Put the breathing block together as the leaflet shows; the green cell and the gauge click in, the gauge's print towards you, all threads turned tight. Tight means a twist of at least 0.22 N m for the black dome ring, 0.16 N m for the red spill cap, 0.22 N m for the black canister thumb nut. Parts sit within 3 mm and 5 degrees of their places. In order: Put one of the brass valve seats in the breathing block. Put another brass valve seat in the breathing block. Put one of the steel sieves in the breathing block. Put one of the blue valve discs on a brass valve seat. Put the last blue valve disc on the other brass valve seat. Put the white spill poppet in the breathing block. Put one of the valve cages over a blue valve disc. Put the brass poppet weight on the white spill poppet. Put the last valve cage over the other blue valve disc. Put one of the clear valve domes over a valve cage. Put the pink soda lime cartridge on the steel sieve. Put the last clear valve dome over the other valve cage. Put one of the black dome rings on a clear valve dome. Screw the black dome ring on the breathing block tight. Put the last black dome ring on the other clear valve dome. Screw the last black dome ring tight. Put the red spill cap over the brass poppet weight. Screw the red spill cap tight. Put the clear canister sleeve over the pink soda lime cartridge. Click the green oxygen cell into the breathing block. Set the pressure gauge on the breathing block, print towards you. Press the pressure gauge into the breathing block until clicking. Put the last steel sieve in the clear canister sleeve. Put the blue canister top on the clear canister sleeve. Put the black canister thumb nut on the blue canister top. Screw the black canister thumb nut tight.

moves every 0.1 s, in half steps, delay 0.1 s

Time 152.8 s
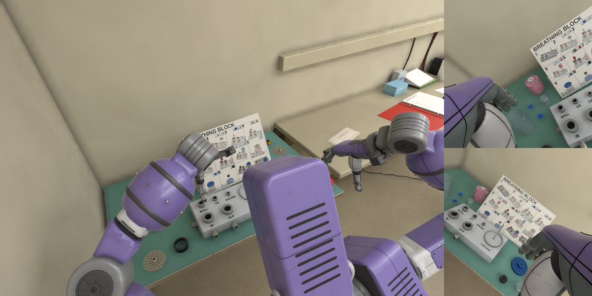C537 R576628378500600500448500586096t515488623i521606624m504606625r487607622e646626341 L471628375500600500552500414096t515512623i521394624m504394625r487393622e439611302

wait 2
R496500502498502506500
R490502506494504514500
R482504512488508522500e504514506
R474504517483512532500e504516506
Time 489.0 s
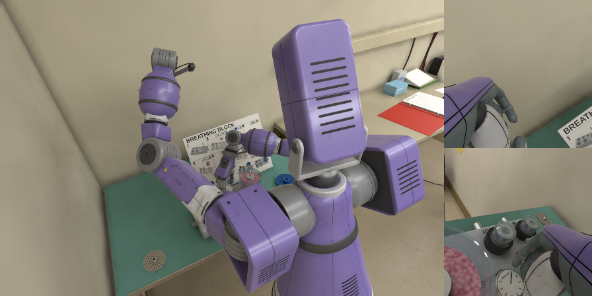C537 R493701443502600500442501418039t515520624i524574626m506574625r490540566e569652436 L446606462500600500543500410012t517472606i517434608m506457574r490459566e450605382

Rt500508500i500494500m500495500
Rt500503500i500495500m500496500
Ri500498500m500499500
Rt501506498i500494498m500495498r500500499
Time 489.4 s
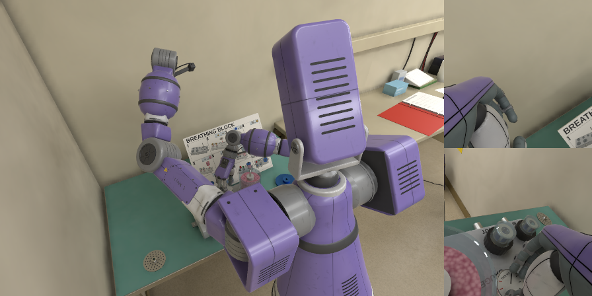C537 R493701443502600500442501418022t515528624i524565626m506565625r490540566e569652436 L446606462500600500543500410012t517472606i517434608m506457574r490459566e450605382

R500504500t500502500i500499500m500499500r500500501
R500508500t500505499i500498499m500498499r500500499
R500514500t501510498i499496499m500496499r500500497
R502518500t500498501i500502501m500501501r500500501
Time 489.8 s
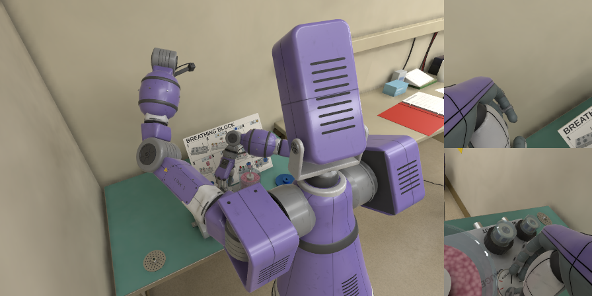C537 R493702442502600500442501418015t515532624i524562625m506563624r490540565e569652436 L446606462500600500543500410012t517472606i517434608m506457574r490459566e450605382

R502522502i500503501r500500502
R502526504t499492502i500505501
R502530504t499491502m500504501
R502532504t499490502i501506501
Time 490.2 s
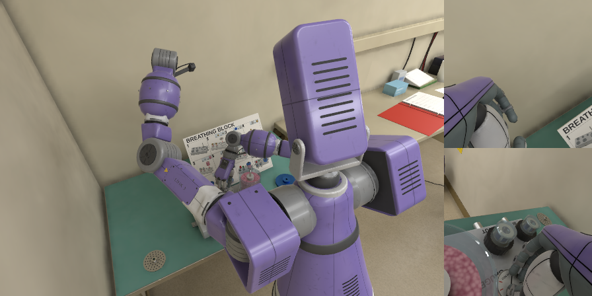C537 R492702442501600499442500418011t516535623i523561624m506561624r490540566e569652435 L446606461500600500543500410012t517472606i517434608m506457574r490459566e450605382

Rt499489503i501506502m500505502
Rt498488503i501506502
R504526504i501507502m500505502
R506516504t497486502i501508502m500506502
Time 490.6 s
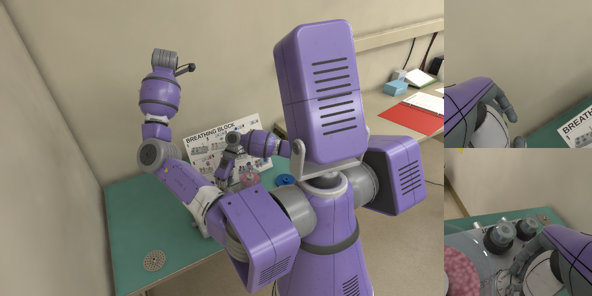C537 R492702442502600499442500418012t517535623i524562624m506562624r490540566e568652435 L446606461500600500543500410012t517472606i517434608m506457574r490459566e450605382

R506506504t497478502i501515502m500513502
R504496502t497470501i500522501m500520502
R502494500t498467498i500528499m500526500
Rt501491499i500517499m500521499
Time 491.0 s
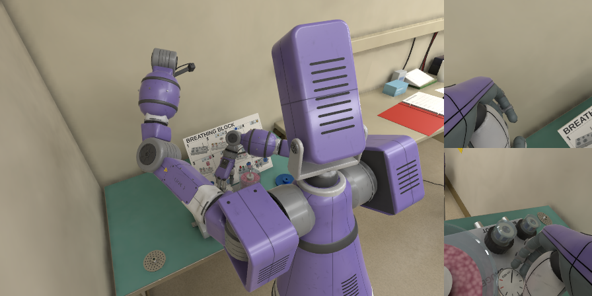C537 R493702443502600499442501418052t514511625i524579626m506577626r490540566e569653436 L446606462500600500543500410012t517472606i517434608m506457574r490459566e449605382

Rt501504500i500501500m500503499
Rt501510501i500493501m500494500
Rm500492500
hold
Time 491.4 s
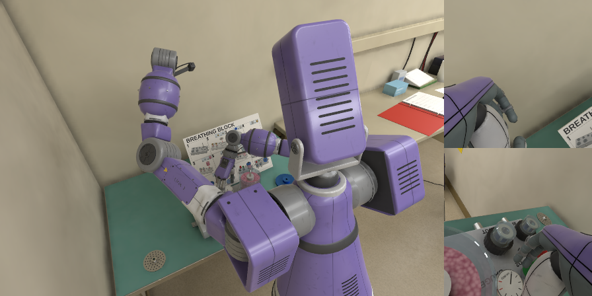C537 R493701443502600500442501418060t515510625i524584626m506585625r490540566e569652436 L446606462500600501543500410012t517472606i517434608m506457574r490459566e450605382

hold
Ri500499500
hold
R500508500
R500516500
R500524500
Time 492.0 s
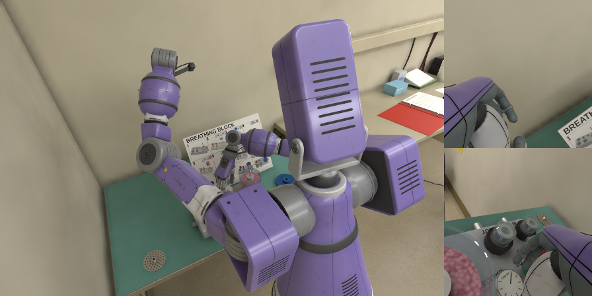C537 R493701443502600500442501418056t515512625i524582626m506582625r490540566e569652436 L446606462500600501543500410012t517472606i517434608m506457574r490459566e450605382

R500526500
R500522500
hold
hold
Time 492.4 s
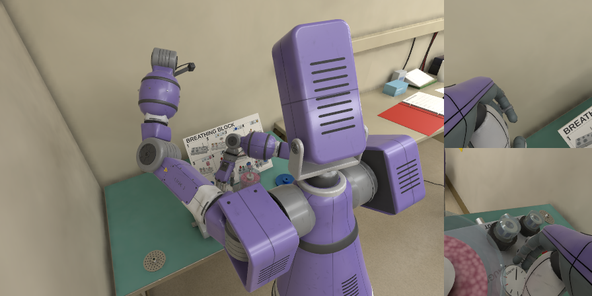C537 R493706443502600500442501418055t515512625i524582626m506582625r490540566e568654434 L446606462500600500543500410012t517472606i517434608m506457574r490459566e450605382

hold
Rt500504500i500496500m500495501
hold
Rt500504500i500495500m500495500
Rt500504500i500495500m500494500
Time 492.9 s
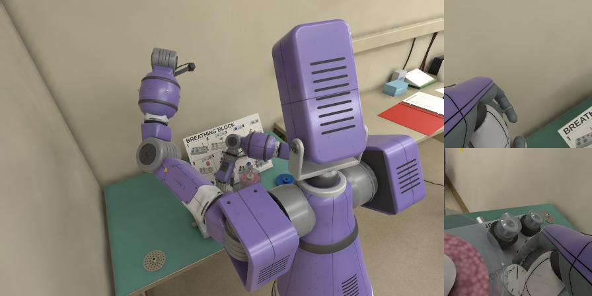C537 R493706443502600500442501418049t515514625i524579626m506579626r490540566e568654434 L446606462500600500543500410012t517472606i517434608m506457574r490459566e450605382

Rt500504500i500494500m500494500
Rt500504500i500494500m500495500
Rt500505500i500499500m500499500
Rt500507499i500496499m500496499r500500499
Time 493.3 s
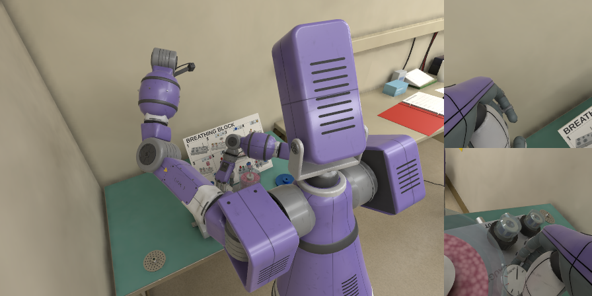C537 R492706443502600500442501418041t515518625i524575626m506574626r490540566e568654434 L446606462500600500543500410012t517472606i517434608m506457574r490459566e450605382

Rt501517496i499491498m500492497r500500497
Rt502525493i498485496m500487495
Rt502525493m500486495r500500497
Rm500487496r500500497
R500498500
R500496500r500500497
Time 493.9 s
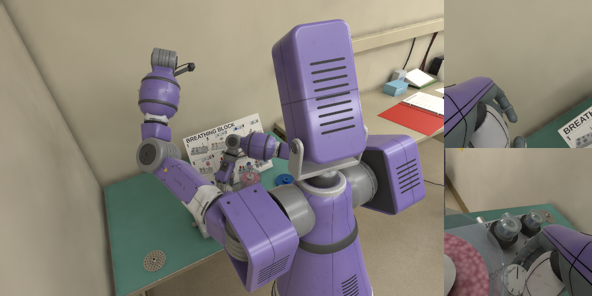C537 R493706443502600500442501418038t515520624i524574625m506572625r490540562e568654434 L446606462500600500543500410012t517472606i517434608m506457574r490459566e450605382

R500494500
Ri499486497r500501497
hold
hold
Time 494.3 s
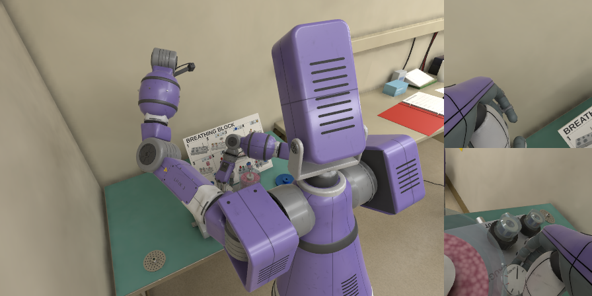C537 R492706443502600500442501418038t515520624i524574625m506573625r490541559e568654434 L446606462500600500543500410012t517472606i517434608m506457574r490459566e450605382

Rr500501498
Le506510508
Le512518516
Le516522520
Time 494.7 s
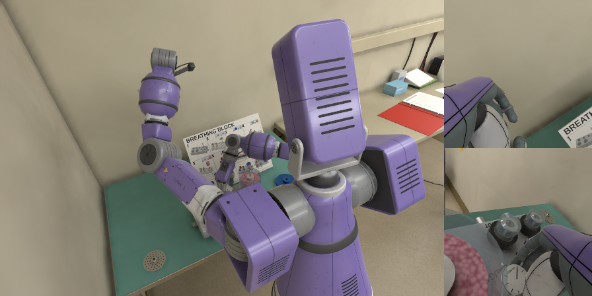C537 R492706443502600500442501419038t515520624i524574625m506572625r490542556e568654434 L445606462500600501543500410012t517472606i517434608m506457574r490459566e450606382

hold
Le508508508
hold
hold
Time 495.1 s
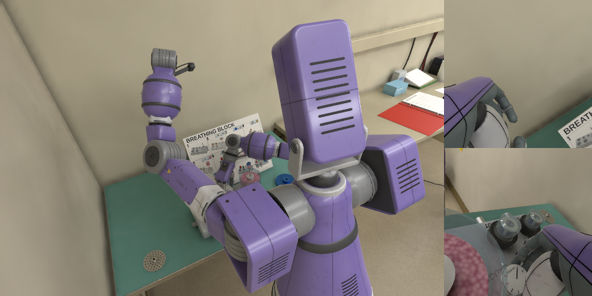C537 R492706443502600500442501419038t515520624i524574625m506573625r490542556e568654434 L446606462500600501543500410012t517472606i517434608m506457574r490459566e452609385

R500500500
hold
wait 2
Rt503523494m499488496r500501500 L500504498
Rt501511498i499493499m500494498 L496516486t499505500i499495499
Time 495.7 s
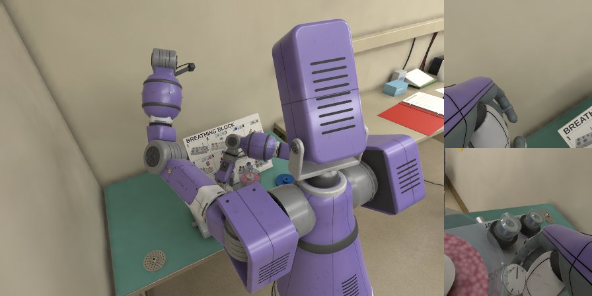C537 R492706443502600500442501418038t515520624i524574625m507572625r490542556e568654434 L446606462500600500543500410012t517472606i517434608m506457574r490459566e452609385

Rt499500500i500501500m501500500r500499500 L489532472500502498500
Rt500499500m500501500r500499500 L483552454502502496500
Rt500499500i500502500m500502500 L481568442502504494500i500499500
Rt500498500i500502500m500502500 L479580434502504494500e447576429
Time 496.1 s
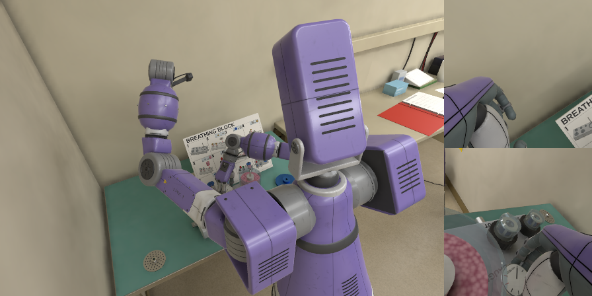C537 R492706443502600500442501418042t515518624i524576626m507574626r490542556e568654434 L444614455502600501542501409020t516477606i517429607m506457574r490459566e448616381

Rt500497500i500503500m500503500 L479582432502504494500e446564415
Rt500492500i500508500m500508500r500499504 L477584430502504494500
R500496500i500506500r500499505 L477582430502504494500
R502478500t500496500i499503500r500500507 L479584430500504494500
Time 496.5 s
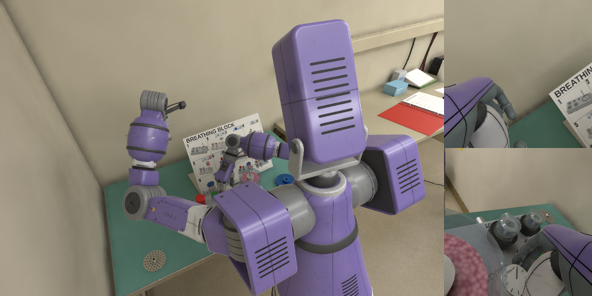C537 R492706443502600500442501418053t515513624i524582626m507580626r490541558e568654434 L439631441505600503539501408020t516477606i517429607m506457574r490459566e437631364

R502452500500502500500t500503500i499496500m500498500r500499507 L479582432500504494500
R504426498500510500500t500509499i499497499m500496499r500499504 L477584430500504494500
R510410496500520500500t500503500i500499500m500498500r500499502 L477586428502504494500
R522404490500528500500t500505500i500497500m500497500 L477584430502504494500
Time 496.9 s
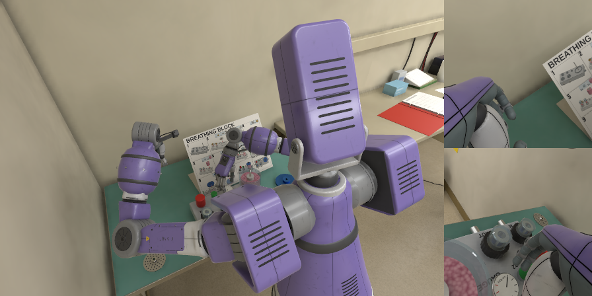C537 R493695442502600500439501421049t515516624i523580625m507580625r490540565e571652436 L435648427509599504537500407020t516477606i517429607m506457574r490459566e433643344

R538404483500534500500t500498500i500499500m500499500r500500501 L477584430502504494500
R557420473500536500500 L479584430500504494500
R575434466498536500500m500501500e602492512 L479586428500504494500
R587458460498536500500 L479586430500504494500
